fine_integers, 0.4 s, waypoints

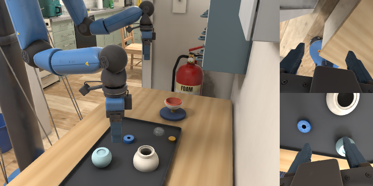R 384 -428 87, 0 0 -100, 0 -100 0, 72. L 516 129 169, 0 0 -100, 0 -100 0, 94. Base. Camera 421 -995 473, 5 91 -42, 100 -6 0
38367,-42834,8726,-31382,-15,-22,7174,51607,12894,16918,31409,1,-8,9400,0,0,0

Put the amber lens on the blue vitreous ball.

33691,-47772,7198,-31396,-15,-30,7174,51602,12881,16919,31418,5,3,9400,-3,2,1
